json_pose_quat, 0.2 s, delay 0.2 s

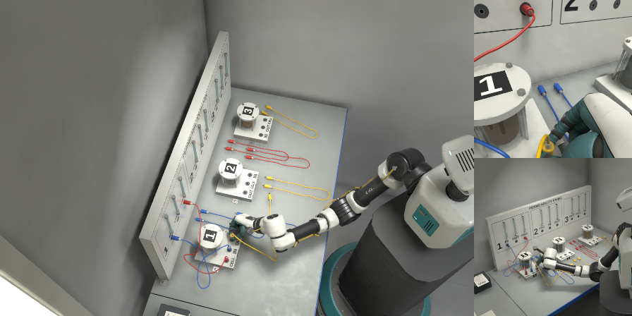R 588 -395 71, 54 1 -84, 3 -100 1, 2, tips 16 36 124, 15 60 126, 6 45 62, -10 43 56, -22 42 50. Base. Camera 909 232 1762, -26 -47 -85, -86 50 -1
{"arm": {"position": [0.588, -0.395, 0.071], "rotation": [0.001, -0.959, -0.016, -0.282], "gripper": 0.002, "thumb": [0.016, 0.036, 0.124], "index": [0.015, 0.060, 0.126], "middle": [0.006, 0.045, 0.062], "ring": [-0.010, 0.043, 0.056], "little": [-0.022, 0.042, 0.050]}, "base": [0.000, 0.000, 0.000]}

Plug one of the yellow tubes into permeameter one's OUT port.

{"arm": {"position": [0.589, -0.393, 0.068], "rotation": [-0.024, -0.954, -0.019, -0.297], "gripper": 0.000, "thumb": [0.017, 0.049, 0.120], "index": [0.017, 0.045, 0.121], "middle": [0.006, 0.044, 0.063], "ring": [-0.011, 0.042, 0.056], "little": [-0.021, 0.041, 0.051]}}
